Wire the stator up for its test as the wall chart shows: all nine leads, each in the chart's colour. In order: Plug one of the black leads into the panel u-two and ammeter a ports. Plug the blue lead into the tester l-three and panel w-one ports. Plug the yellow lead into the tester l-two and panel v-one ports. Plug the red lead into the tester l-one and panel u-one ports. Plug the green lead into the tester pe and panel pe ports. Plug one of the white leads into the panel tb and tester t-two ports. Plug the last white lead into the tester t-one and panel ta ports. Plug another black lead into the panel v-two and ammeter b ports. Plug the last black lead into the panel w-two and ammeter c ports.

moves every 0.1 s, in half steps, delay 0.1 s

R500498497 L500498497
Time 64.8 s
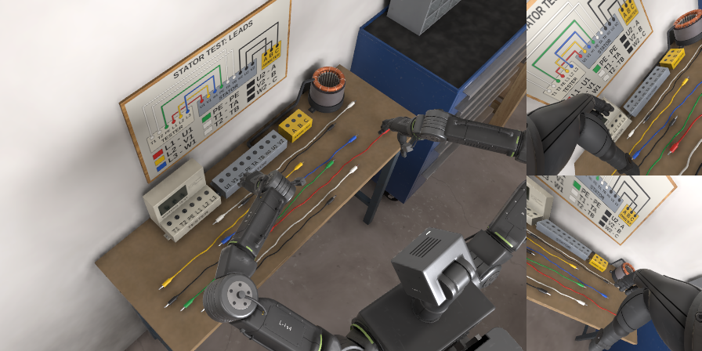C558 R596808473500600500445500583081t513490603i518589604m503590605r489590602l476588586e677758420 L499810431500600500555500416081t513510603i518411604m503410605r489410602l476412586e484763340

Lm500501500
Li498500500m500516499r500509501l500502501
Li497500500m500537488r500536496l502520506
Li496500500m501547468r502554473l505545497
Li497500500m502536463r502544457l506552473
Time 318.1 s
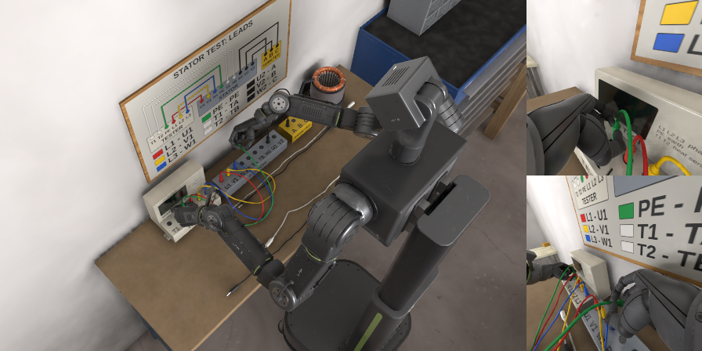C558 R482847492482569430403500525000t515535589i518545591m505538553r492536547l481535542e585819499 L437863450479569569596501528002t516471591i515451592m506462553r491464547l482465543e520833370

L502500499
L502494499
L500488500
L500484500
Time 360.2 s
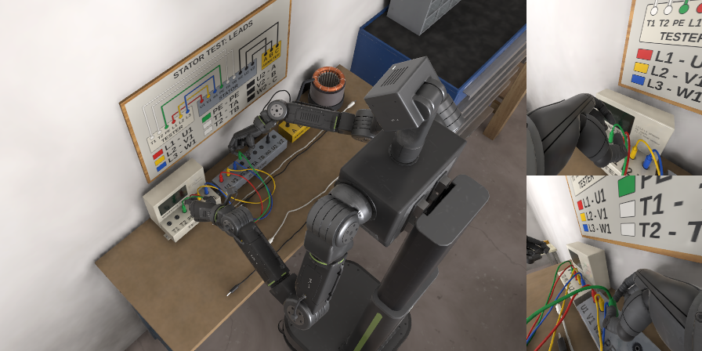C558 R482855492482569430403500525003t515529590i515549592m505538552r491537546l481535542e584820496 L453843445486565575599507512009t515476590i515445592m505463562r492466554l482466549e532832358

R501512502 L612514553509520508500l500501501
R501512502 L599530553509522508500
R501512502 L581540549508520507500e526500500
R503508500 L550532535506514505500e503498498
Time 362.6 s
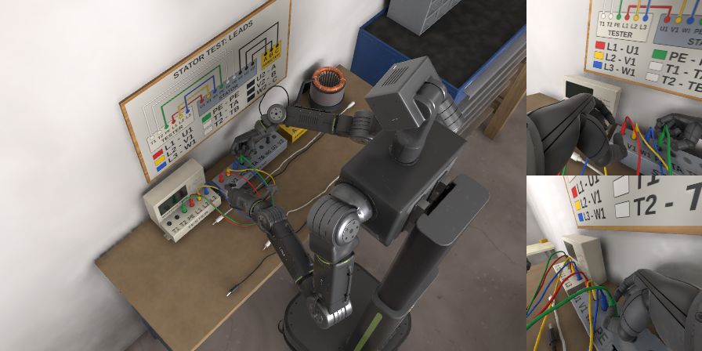C558 R483864494482569430403500526002t515529590i516549591m505538552r492537547l481535543e582820495 L482850461497557582599515493009t515476590i515445592m505463562r492466556l482467550e545833358

R506510501
R503514500
R503516500
R503512500
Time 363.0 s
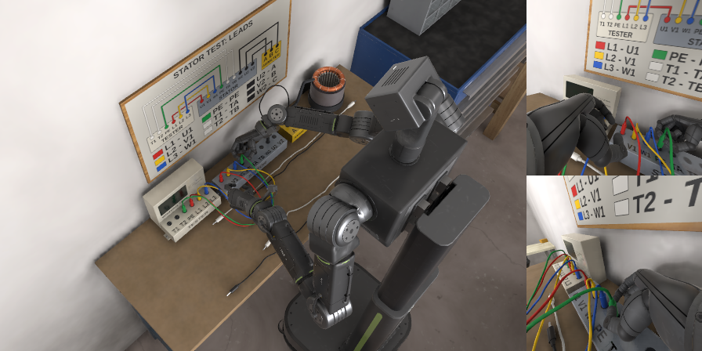C558 R483865494482569430403500525002t514529591i515549591m505538552r492537547l481535543e581820494 L482850461497557582599515493009t515476590i515445592m505463562r492466556l482467550e545833358

R506516501
R504518502
R504518502
R504520502
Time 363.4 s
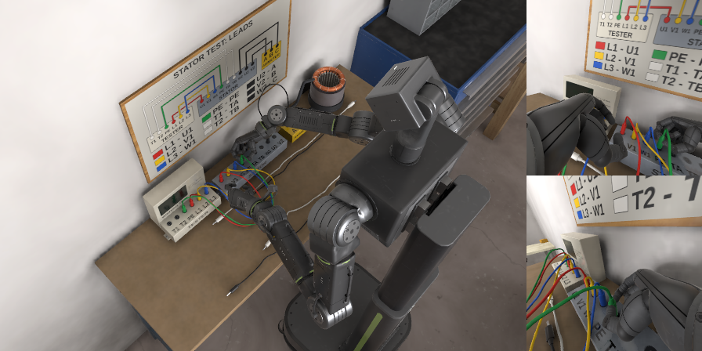C558 R483866494481569430403499525002t516529591i516549591m505538552r492537547l481535543e581820494 L482850461497557582599515493009t515476590i515445592m505463562r492466556l482467550e545833358

R503518500
hold
hold
R503514500
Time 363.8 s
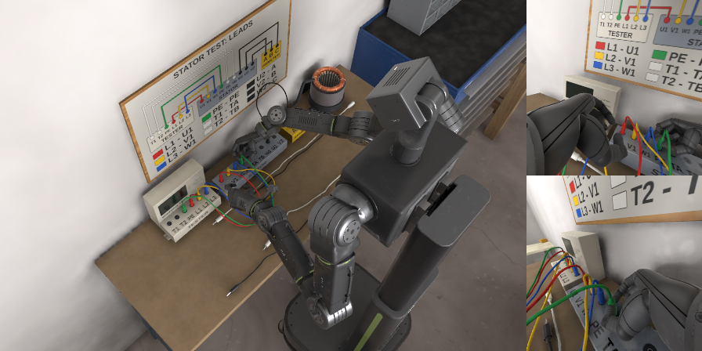C558 R483868495481569430403499526002t517529590i516549591m505538552r492537547l481535543e580819494 L483850461497557582599515493009t515476590i515445592m505463562r492466556l482467550e545833359

hold
hold
hold
hold
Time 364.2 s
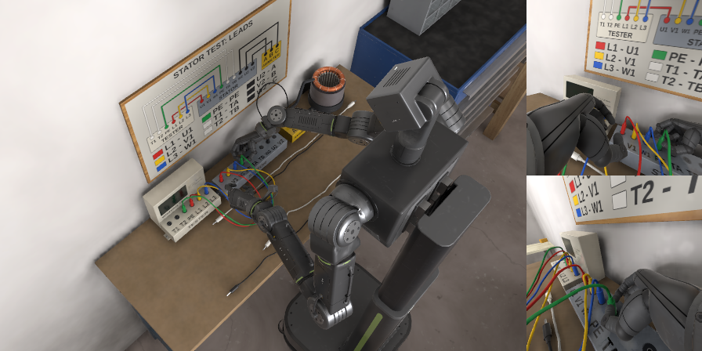C558 R483868495481569430403499525002t518529590i516548591m505538552r492537547l481535543e579819494 L483850461497557582599515493009t515476590i515445592m505463562r492466556l482467550e545833358

Rt500522485i504480486 L498500501498502501500
R502506499t500512494i502489494 L498498497494504505500
R502498499t500499500i500499500 L495494491489506511500
R500496497500498500500i499501500 L496492485485506514500
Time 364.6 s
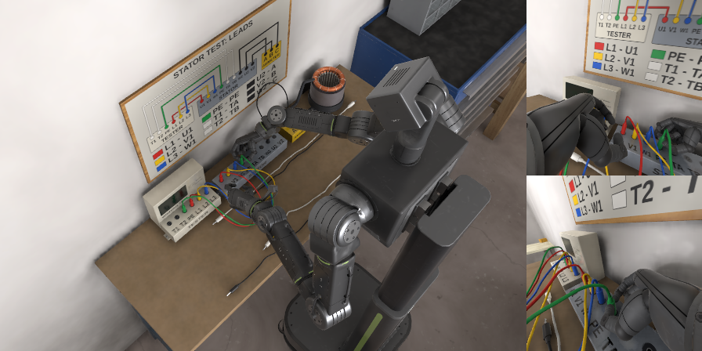C558 R483868495481569430403500526002t518529590i516548591m505538552r492537547l481535543e580819494 L482850460497558581598516492009t515476590i515445592m505463562r492466556l482467550e544833358

Rt499498500i499502500 L498492484485508517500
Rt499498500i499503500 L499492483485508517500
R503492498t500497500i500504500 L499492483485508517500
R505480506t500497500 L499492483484508515500
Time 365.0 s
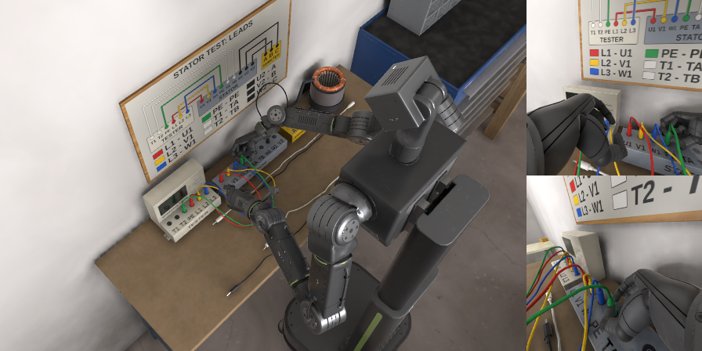C558 R483867495482569430403500525006t518526591i515551591m505538552r492537547l481535543e580820494 L481849457494566575595526485009t515476590i515445592m505463562r492466556l482467550e541832354

R507466515i500502500m500499502r500500501l500500501 L498492484484508515500
R510442523500502500500t498500500m500499505r500498503l501498502 L499492486485508517500
R513424523501506502500i499501501r500498506l501498505 L499492486485508517500
R516416511506516505500t497501500m500500505r500499503l500499503 L501492484487508515500
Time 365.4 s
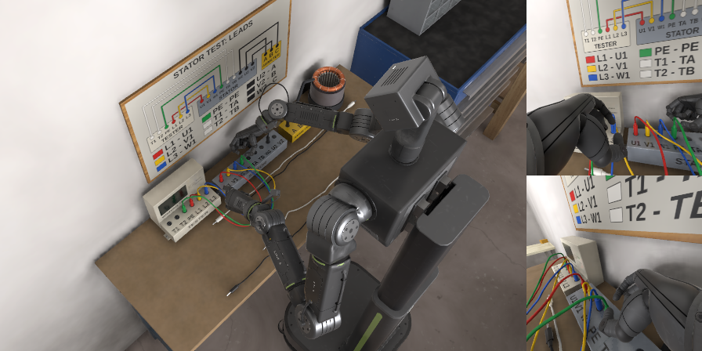C558 R483862497482569430403500525009t517524591i515553591m505537554r492536548l481535544e582819496 L481848455492572569592532478009t515476590i515445592m505463562r492466556l482467550e537830350

R519418495512526509500m500500505l500500502 L499492483487508515500
R521424481514534512500r500500502l500500501 L499492483485508517500
R523430474515536513500m500499503r500500502 L499492483484508515500
R527438476517536512500m500500501l500500501 L498492484484508515500
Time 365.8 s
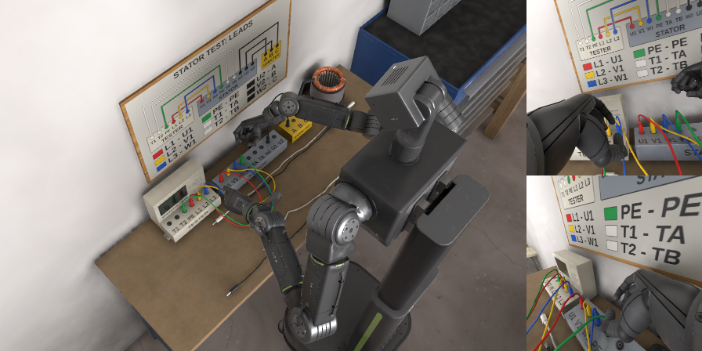C558 R486848498470573439408494538009t515525591i515554592m505537561r492535552l482533547e593823499 L480847452487577563587539470009t515476590i515445592m505463562r492466556l482467550e534827347

R538444483520534513500m500500501r500500502l500500501 L499492486485508517500
R557456499525532509500l501500501 L499494486485508517500
R578472513530528502500l501500501 L501494484485508517500e473484481
R598490525533522497500r500499501 L501492484484508515500e473482481
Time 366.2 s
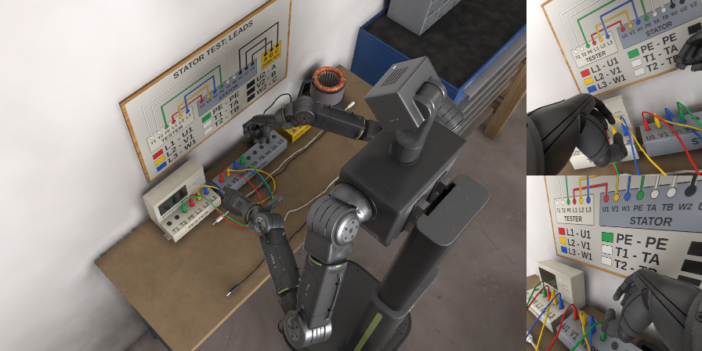C558 R493837496452578459420481557008t515525591i515554592m505537562r492535555l482533549e603828493 L479845448482581555581544461009t515476590i515445592m505463562r492466556l482467550e530825344

R607502534535518493500l500500501 L499492486484508515500e474482482
R613508539535516490500 L498492484485508517500e478484484
R615512540535514490500 L498494484485508517500e479484483
R615512540535514490500 L501492484485508517500
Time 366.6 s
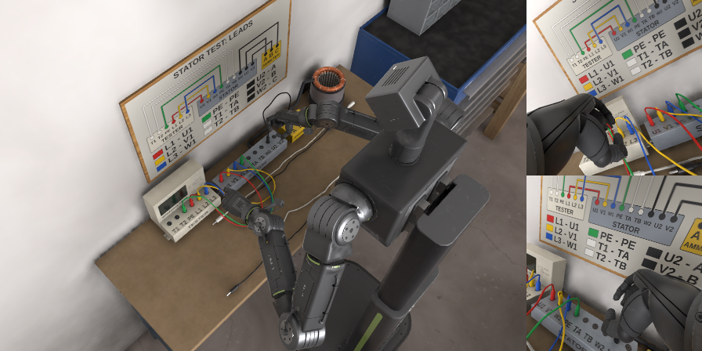C558 R512837503452586483426471561008t515525591i515554592m505537562r492534556l482533550e620830490 L478844445476584548574548452009t515476590i515445592m505463562r492466556l482467550e525822340

R613512539535514490500 L501492484484508515500
R613512539537516489500e606474484 L501494484484508515500
R612512540537516489500e604468478 L498494484485508517500
R613512542537516489500 L498494484485508517500
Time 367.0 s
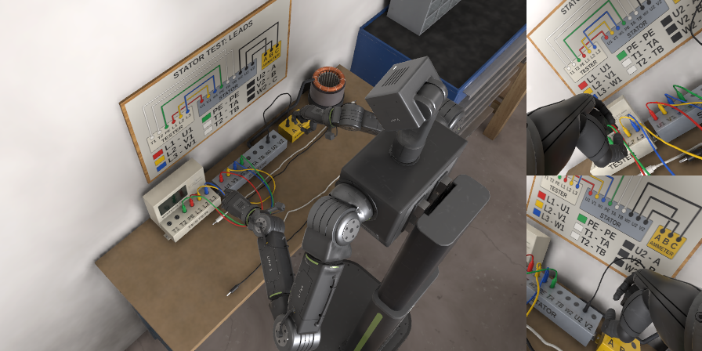C558 R533839511456590507430461560008t515525591i515554592m505537562r492534556l482533550e639827488 L478843442470586541566550444009t515476590i515445592m505463562r492466556l482467550e522819337

R613512539537514489500 L499494483485508517500
R613514539537516489500 L499494483484508515500
R608514538535514490500 L499494486485506514500
R575510525525510493500 L500494490490504510500
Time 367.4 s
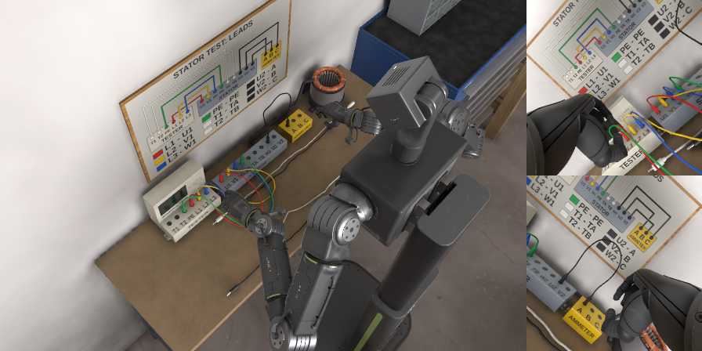C558 R553841519463588530433452557008t515525591i515554592m505537562r492534556l482533550e657820481 L477842439463586534558550436009t515476590i515445592m505463562r492466556l482467550e519815335

hold
R511504504
hold
hold
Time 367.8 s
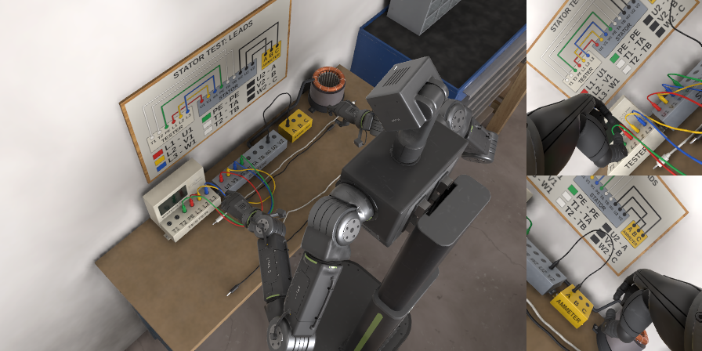C558 R560842522466586538433449555008t515525591i515554592m505537562r492534556l482533550e664817476 L477842438461586532556550434009t515476590i515445592m505463562r492466556l482467550e518814334

hold
L502500499
hold
R500502500 L502502499
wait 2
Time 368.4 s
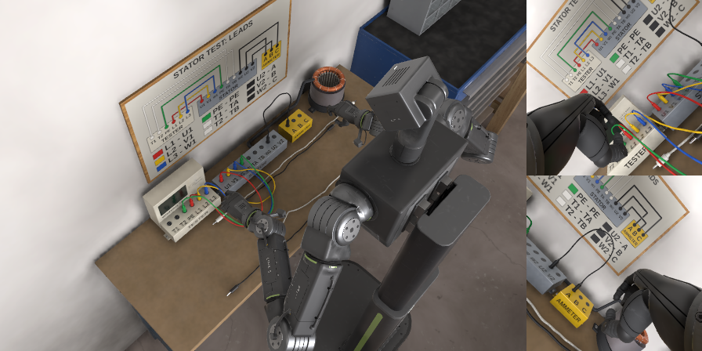C558 R560842522466586538433449555008t515525591i515554592m505537562r492534556l482533550e664817475 L477842438461586532556550434009t515476590i515445592m505463562r492466556l482467550e518814334

L500500500
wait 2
B500496500
B500485500
B500470500
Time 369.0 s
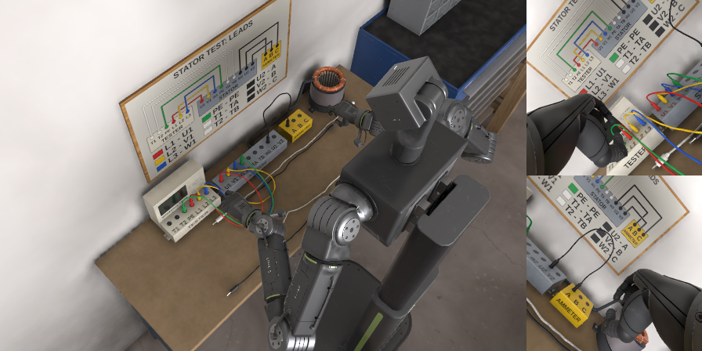C558 R560842522467586539433449555008t515525591i515554592m505537562r492534556l482533550e664817476 L477842439461586533556550434009t515476590i515445592m505463562r492466556l482467550e518814334

B501458500
B501452500
B501452500
B500458500
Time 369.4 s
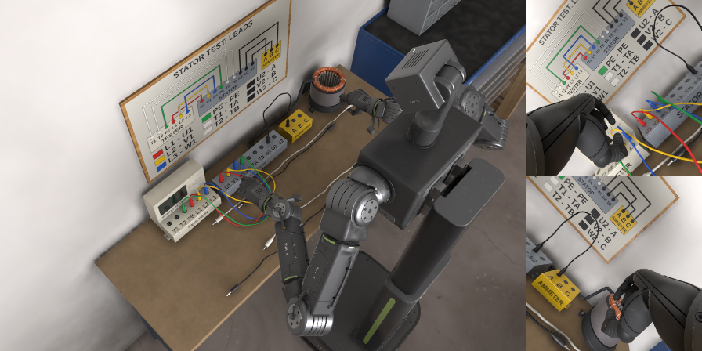C558 R574843536466586538433449555008t515525591i515554592m505537562r492534556l482533550e676817488 L491842453461586532556550434009t515476590i515445592m505463562r492466556l482467550e530815346

B500470500
B500485500
hold
hold
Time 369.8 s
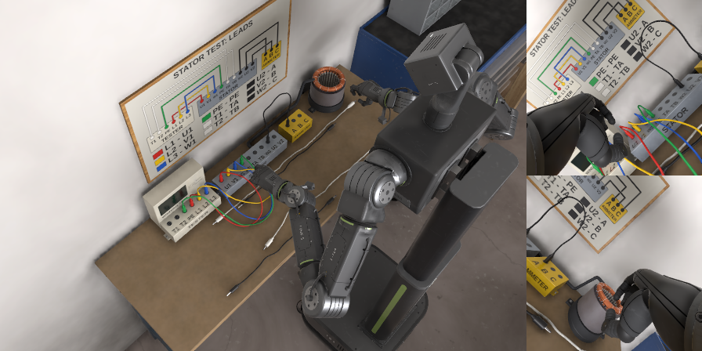C558 R582842544466586538433449555008t515525591i515554592m505537562r492534556l482533550e684818497 L499842461461586532556550434009t515476590i515445592m505463562r492466556l482467550e539814355

hold
L504498502
hold
hold
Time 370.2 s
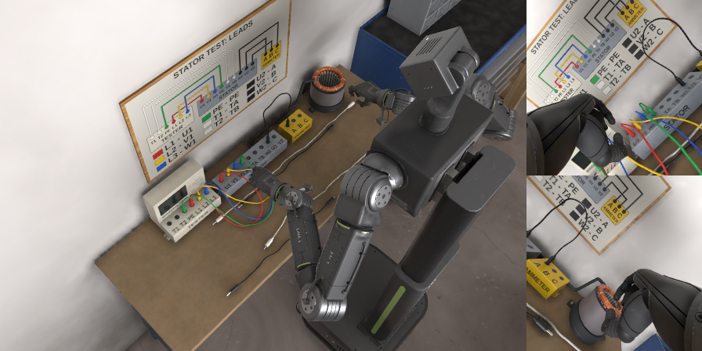C558 R580842543466586539433449555008t515525591i515554592m505537562r492534556l482533550e684817497 L497842460461586532556550434009t515476590i515445592m505463562r492466556l482467550e539814355

hold
hold
hold
hold
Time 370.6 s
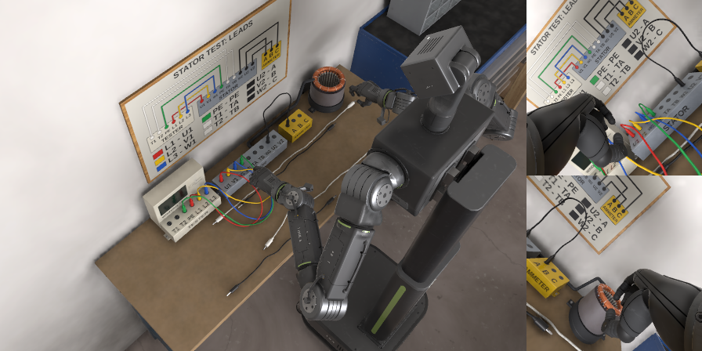C558 R581842544466586538433449555008t515525591i515554592m505537562r492534556l482533550e684817497 L498842460461586532556550434009t515476590i515445592m505463562r492466556l482467550e539814355

hold
R504512512504500489500 L513498523491502512500
R503524523508498478500 L524498547482504522500
R503532533511498471500 L530496565478504530500
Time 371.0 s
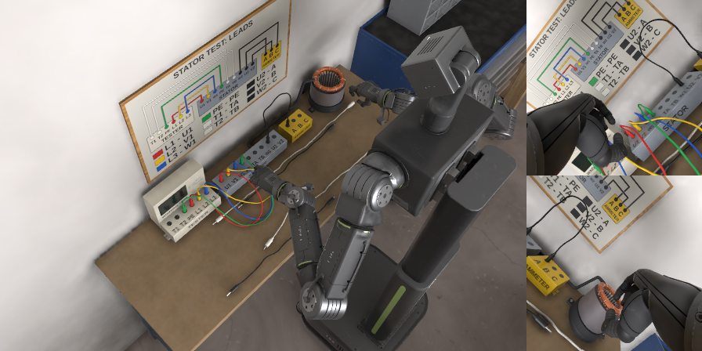C558 R581843544469587540431451554008t515525591i515554592m505537562r492534556l482533550e684817498 L499842462458585530553550432009t515476590i515445592m505463562r492466556l482467550e539815356

R503534536511498469500 L533496568476504531500
R504534535511498469500 L533496568476504531500
R504534532511498469500 L533496566476506531500
R505534529511498469500 L535498564475506530500
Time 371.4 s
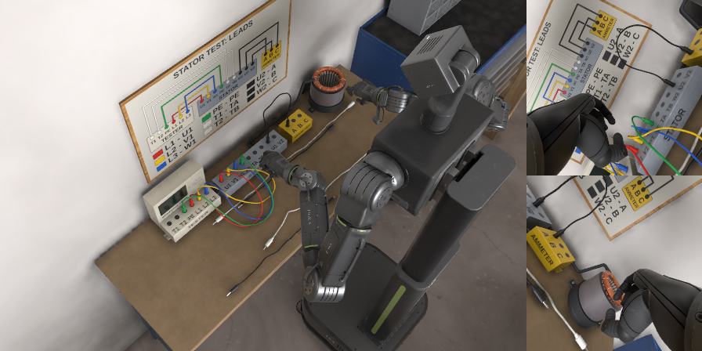C558 R582850551486588546422462550008t515525591i515554592m505537562r492534556l482533550e681817505 L504842474442579518542549423009t515476590i515445592m505463562r492466556l482467550e541826371

R503534530511498469500 L533502563475504530500
R503534530511498469500 L532514564471504525500e510530585
R504534532511498469500 L530528565467502520500e510524588
R504534532511500469500 L527548558465500507500e520520585
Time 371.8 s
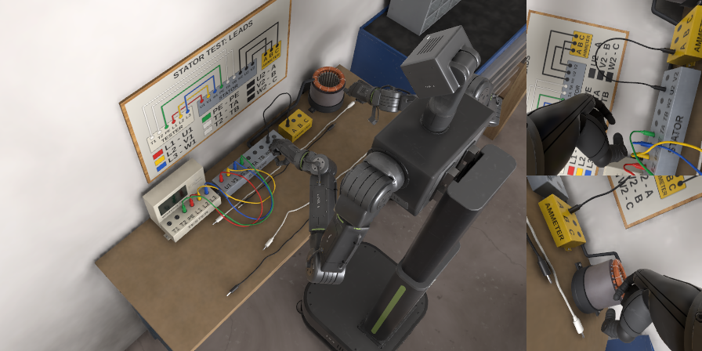C558 R583857557502586552415474547008t515525591i515554592m505537562r492534556l482533550e676818510 L509843485429570507532541414009t515476590i515445592m505463562r492466556l482467550e544833386

R504534532511500469500 L521566547465496497500e544520580
R503536530511498469500 L517580538463494488500e548516575
R502538529512498470500 L516584533465492484500e536510573
R502544529511498471500 L513588530467492483500
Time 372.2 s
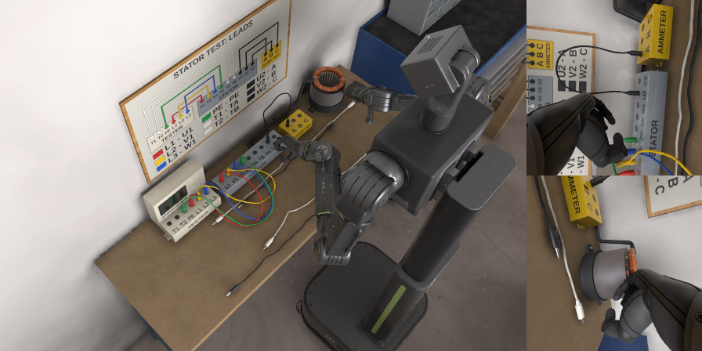C558 R584863564519580558411489545008t515525591i515554592m505537562r492534556l482533550e671820514 L513855494430570489535520408009t515476590i515445592m505463562r492466556l482467550e550836401

R502550526510498474500 L512590529471492485500
R499558521505500481500i500503500 L506588521479494489500
R495558516501500489500i499505500 L503578513488498494500
R493542511i499507501 L499554506
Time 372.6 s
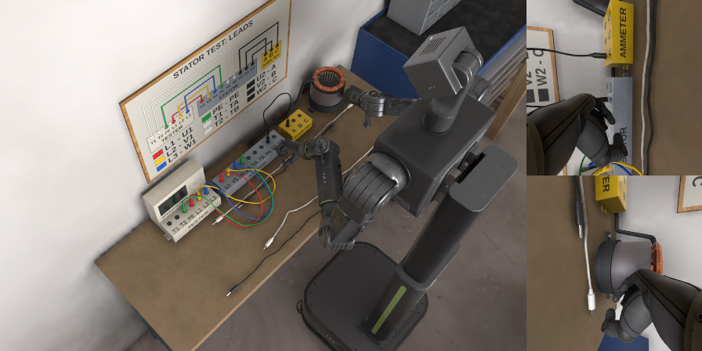C558 R586872567528573562410498543006t515525591i515549591m505537562r492534556l482533550e666822515 L515871498436572473540501408009t515476590i515445592m505463562r492466556l482467550e554836413

R492522506i499509501
Ri499510502
Ri499511502
Ri498511502
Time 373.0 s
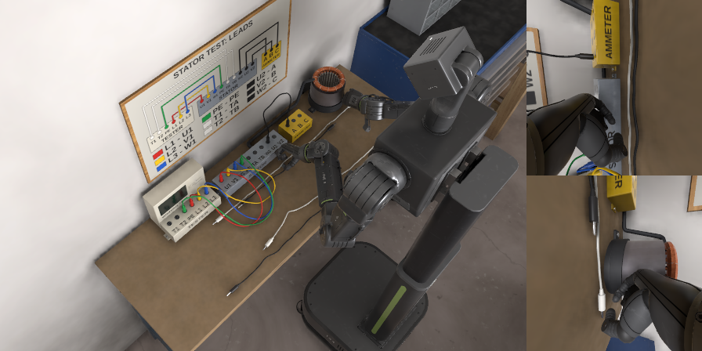C558 R587876568528573563409498542006t515525591i515550591m505537562r492534556l482533550e665823514 L516876498436572473540500408009t515476590i515445592m505463562r492466556l482467550e554836414

Ri498512502
R488502507499504496500
Ri498512501 L493502501
Ri498512501 L490504503
Ri498513501 L488506504
hold
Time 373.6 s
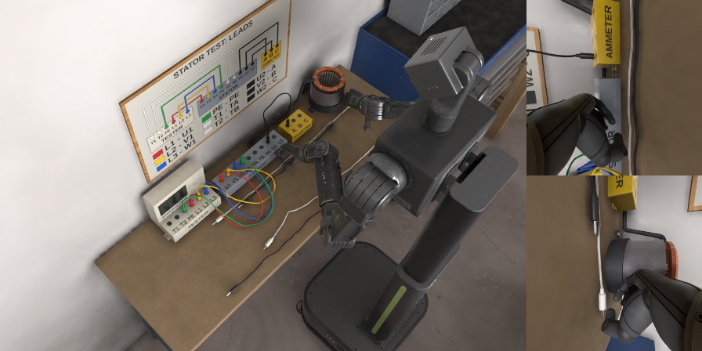C558 R587876568528572563409499542007t515525591i515551591m505537562r492534556l482533550e665823514 L516876498436572473540500408009t515476590i515445592m505463562r492466556l482467550e554836414

Ri498513501
Ri498514501 L492502503
hold
hold
R482514506i498514500
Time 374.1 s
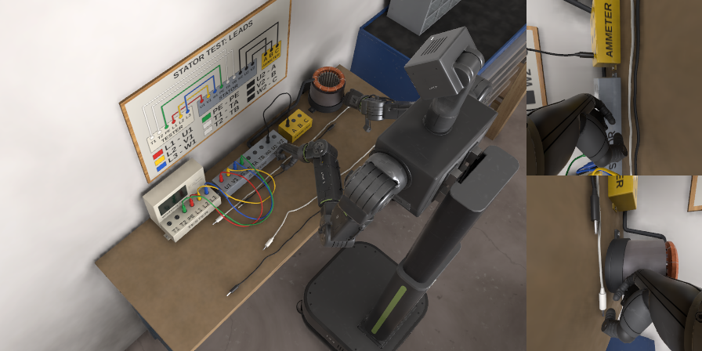C558 R587876568528572563409499542008t514525591i515553592m505537562r492534556l482533550e665823514 L515876498436572473540500408009t515476590i515445592m505463562r492466556l482467550e553836415

R482528506
R482536506 L494504502
R483536508
R483536508i498514501
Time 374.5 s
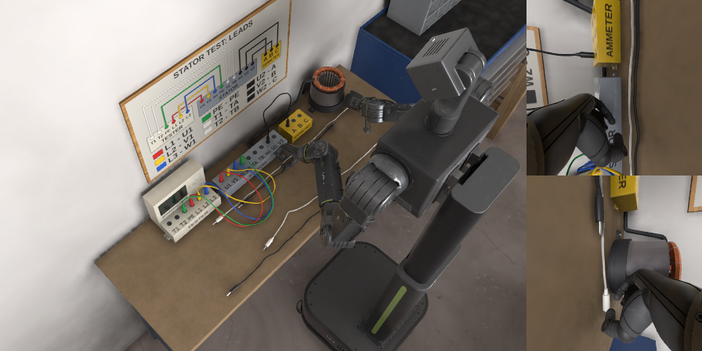C558 R587878567526572564409496542008t514525591i515554591m505537562r492534556l482533550e664824513 L515875498436572473540501408009t515476590i515445592m505463562r492466556l482467550e553836415

hold
R489506509499500498500t500499500i499514502
R489504509499500496500
hold
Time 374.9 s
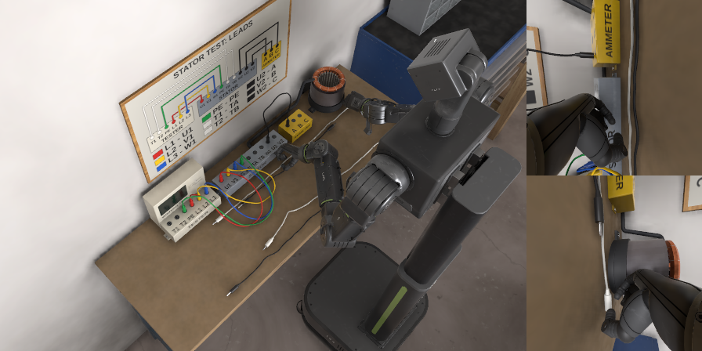C558 R587878567522574564409491541010t514524591i514556591m505537562r492534556l482533550e665824512 L515876498436572473540500408009t515476590i515445592m505463562r492466556l482467550e553836415

Ri499513502
hold
R486502505i499513502
R491496505
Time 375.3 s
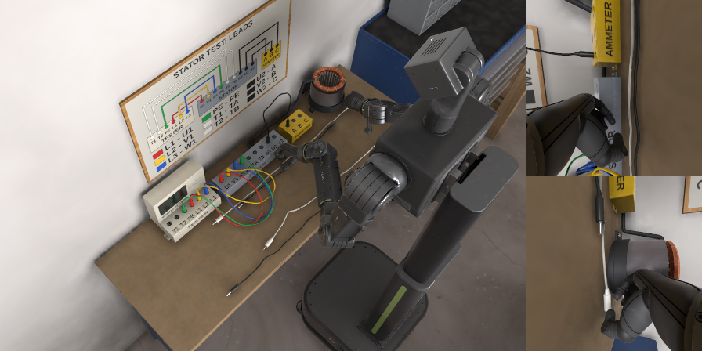C558 R587878567523573565409493540010t514524591i514556591m505537562r492534556l482533550e666824512 L515876498436572473540501408009t515476590i515445592m505463562r492466556l482467550e553836415

R494490502i499512502
R497486500i499511502
R496486498i499509501
R496488498i499506500
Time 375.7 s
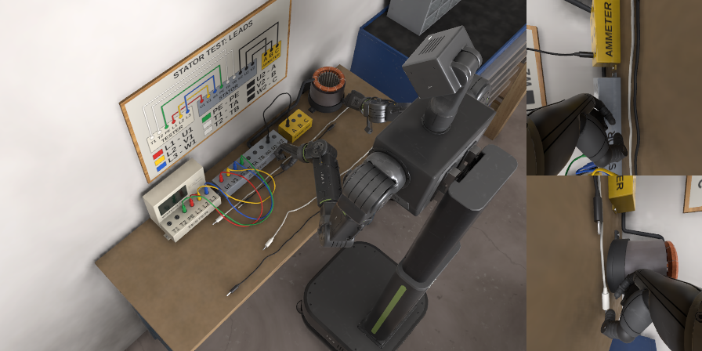C558 R588877567524573564409494541013t514523591i514560593m505537562r492534556l482533550e667823512 L515876499436572473539500408008t515476590i515446592m505463562r492466556l482467550e554836414

Ri499503500 Li499499500
Ri499501500
Ri499499499
Ri500498499
Ri500497499
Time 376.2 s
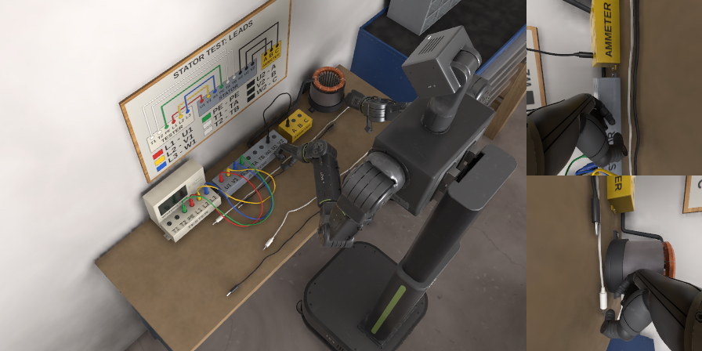C558 R588876567525572564409495541013t515523591i514560593m505537562r492534556l482533550e667823512 L515876499436572473539500408008t515475590i515446592m505463562r492466556l482467550e554836414

Ri500497499
Ri500497499
Ri500497499
R500498500499496498500t499493500i499506499
R500494500499482496500t499492500i499508499
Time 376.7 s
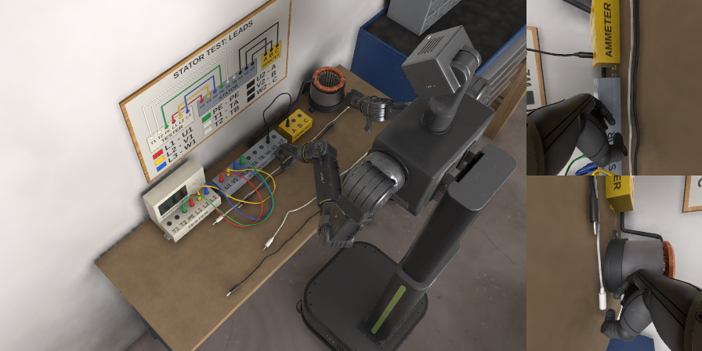C558 R587876567525573564409495542011t514524591i514557592m505537562r492534556l482533550e667823512 L515876499436572473539500408008t515475590i515447592m505463562r492466556l482467550e554836414

R503492500499468493500
R501490502498460491500
R502490503497458492500i499503500 Li500498500
R502492506497456492500i500500501 Li499498500
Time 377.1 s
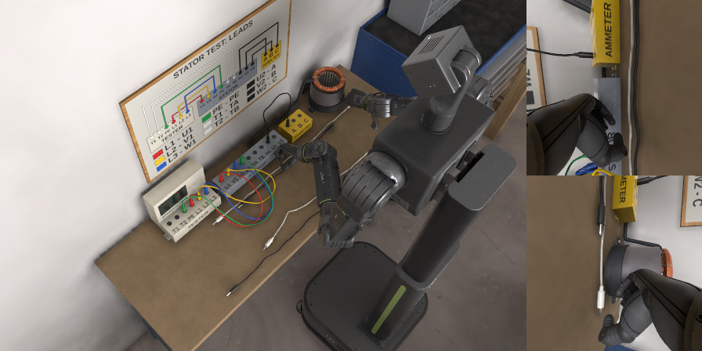C558 R588875568516572567403500524022t514516591i513564591m505537562r492534556l482533550e671818517 L515876499436572473539501408008t515475590i515447592m505463562r492466556l482467550e554836414

R501496512498456494500i500498501
R501502517496456495500i500498500
R500506523496456498500
R498510524497456500500 L497500500i499497500
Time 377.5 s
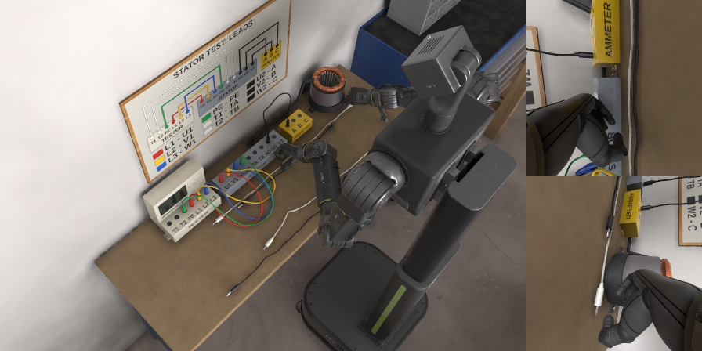C558 R587874570500573569400504497022t514516591i513563592m505537562r492534556l482533550e675809526 L515876499436572473539501408008t515475590i515446591m505463562r492466556l482467550e554836414

R498512524497460500500
R501516517498472501500
R499520511498486501500
R498524504i500501501
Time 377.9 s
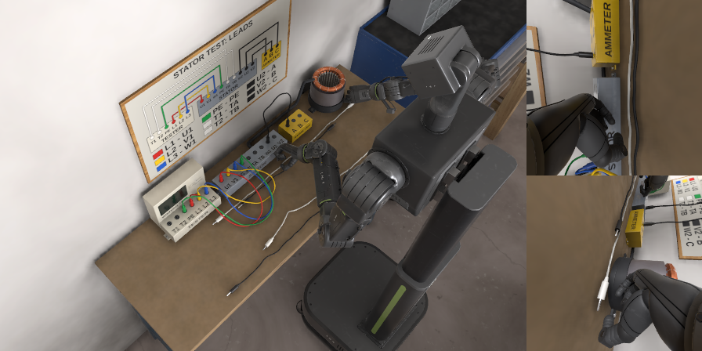C558 R587877574485573566403503475021t513516591i514562591m505537562r492534556l482533550e674802533 L515876499436572473539500408008t515475590i515446591m505463562r492466556l482467550e554836414

R499522498
R502518496
R508514494502504499500
R516508488502506499500
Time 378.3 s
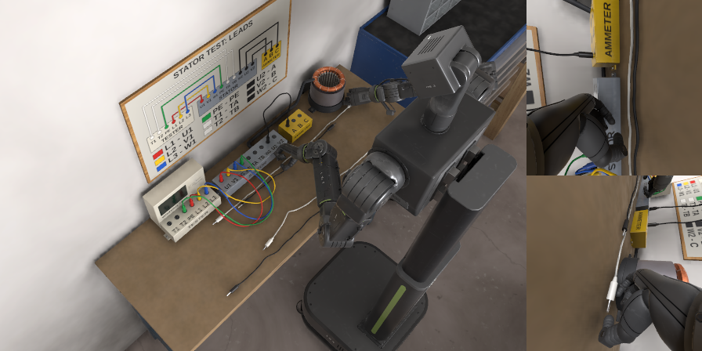C558 R587881574484574566404503474022t513516591i514562592m505537562r492534556l482533550e673804532 L515876499436572473539500408008t515475590i515446591m505463562r492466556l482467550e554836414

R519502483500506500500 L497500500
R523500480500506500500
R521500481500508500500
R523500480502508499500
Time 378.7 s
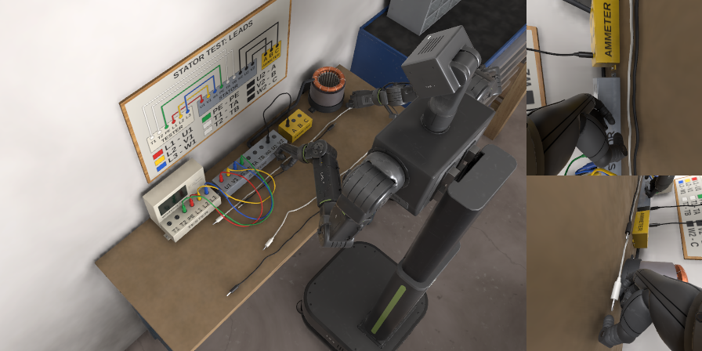C558 R591882572487574566403503477022t513516591i514563592m505537562r492534556l482533550e676805529 L515876499436572473539501408009t515475590i515446591m505463562r492466556l482467550e554836414

R518494481502510499500 Li499498501
R513484485502514499500
R504476489500522500500
R495470491502530499500
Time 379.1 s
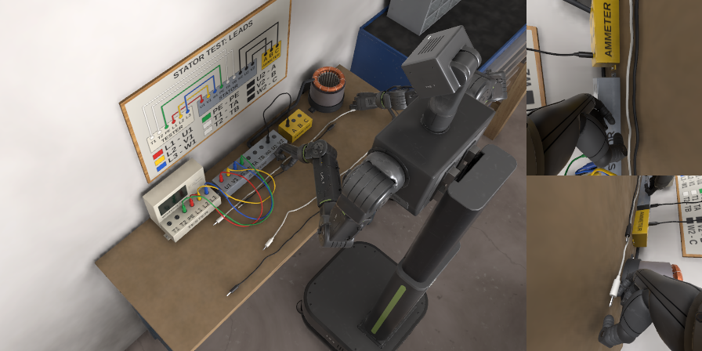C558 R594881569491573567401504483022t513516591i514563592m505537562r492534556l482533550e679806524 L515876499436572473539501408009t515476590i514445592m505463562r492466556l482467550e554836414

R490470490503536500500
R487476490503540500500
R487486490503542500500e477544464
R486494488502542499500e468548462 Li500499499
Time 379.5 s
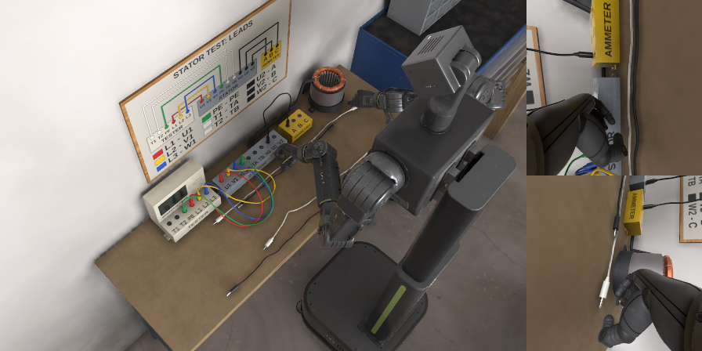C558 R593876567508573568400504507022t513516591i514563592m505537562r492534556l482533550e679811519 L515876499436572473539500408009t515476590i514445592m505463562r492466556l482467550e554836414

R486498488502544499500e461552459
R487500487502544499500 Li500499499
R489500489503544500500
R489500489503542498500
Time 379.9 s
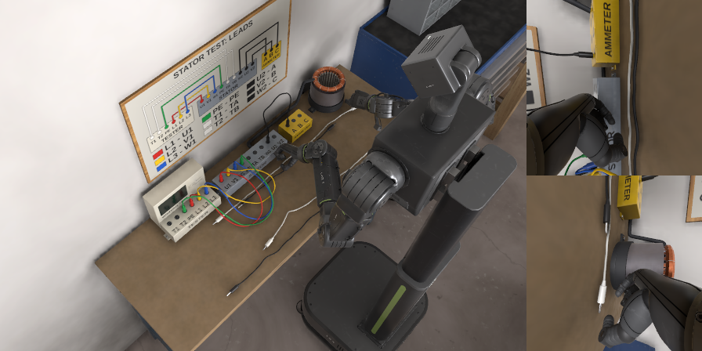C558 R592875566526573564406504534022t513516591i514563592m505537562r492534556l482533550e672820512 L515876499436572473539500408008t515476590i515446591m505463562r492466556l482467550e554836414

R487500490502538499500
R491500492502524499500 Li500499501
hold
Li499499501
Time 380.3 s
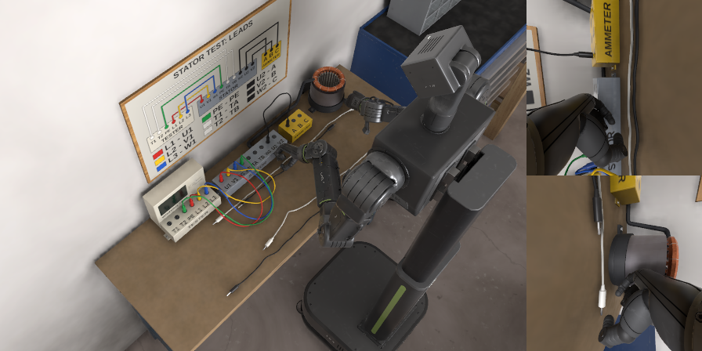C558 R591875564538572558415504552022t513516591i514563592m505537562r492534556l482533550e664827506 L515876499436572473539500408008t515476590i515446591m505463562r492466556l482467550e554836414

hold
hold
R496504501501484502500t501505500i501495500 L499500498500504500500
R491508502501470504500t500504500i500496499 L502500496500508500500
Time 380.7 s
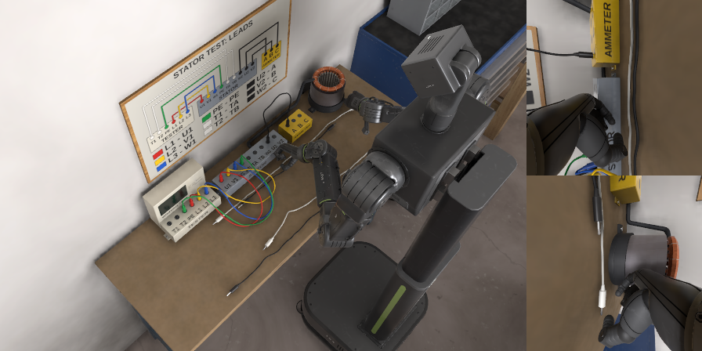C558 R591875564539572558415504552022t513516591i514563592m505537562r492534556l482533550e663827506 L515876499436572473539500408008t515476590i515446592m505463562r492466556l482467550e554836414

R488512501501458504500t501511497i502489496m500500498r500500498l500500499
R488512501501458504500t500502500i500498500m500500501r500499500l500500501
R490514500501462504500t500504498i501494498m500500499r500500499l501500500 Li500501500
R493516501498470504500t500496501i499503502m500500501r500500501
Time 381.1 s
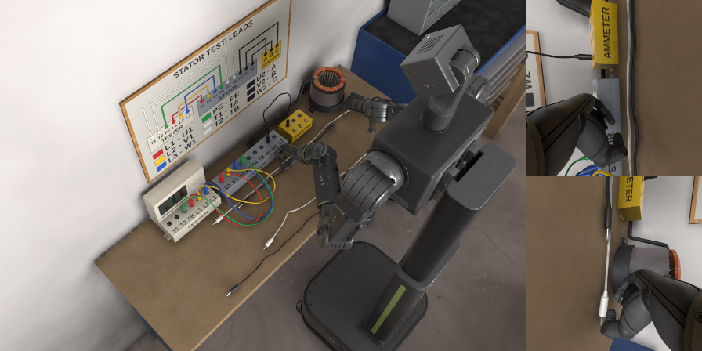C558 R588878565522572566405501531010t514523590i515555590m505537562r492533555l482533550e668823510 L515876499435572476536500407009t515476590i514445592m505463562r492466556l482467550e553836413

R494518499500482503500t500498501
R497518500
R497512500
hold
